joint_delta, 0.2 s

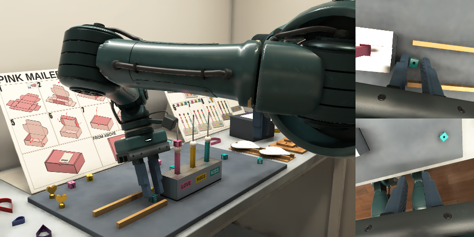R joints 123 45 -123 128 -76 70 75, 348 -172 124, 0 0 -100, -2 -100 0, 25. L joints 94 26 -111 85 112 -84 49, 438 126 37, -34 3 -94, 9 100 0, 21. Torso joints 338. Base. Camera -101 686 370, 63 -75 -22, -76 -65 1

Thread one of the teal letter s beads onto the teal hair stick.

L491497498495494507498500 B500500500
